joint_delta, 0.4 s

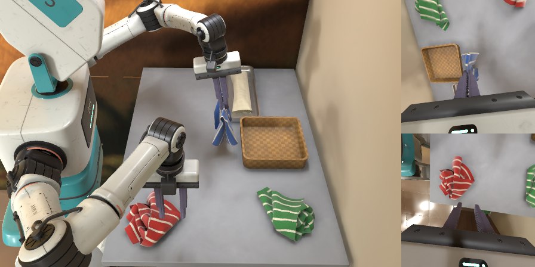R joints 140 59 -120 123 -63 90 -27, 348 -259 142, 0 0 -100, 99 -11 0, 39. L joints 109 22 -86 82 -82 98 -34, 525 90 186, 17 -2 -99, -98 8 -17, 3. Torso joints 302. Base. Camera 357 -829 938, 8 72 -68, 99 -10 0

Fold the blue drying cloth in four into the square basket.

L500498500498497500485499 B500500500
